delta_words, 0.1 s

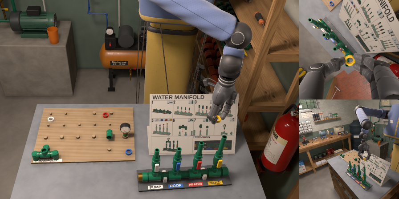R 311 917 908, 1 100 1, 62 -1 78, 21, tips 0 -22 176, 15 21 177, -15 22 178. Base. Camera 2092, 3 68 73, 100 -5 0

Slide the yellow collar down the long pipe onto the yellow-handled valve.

R right 36 down 11 near 28 tipnear 1 close 15t500505498i500497499m500495499 B500500500
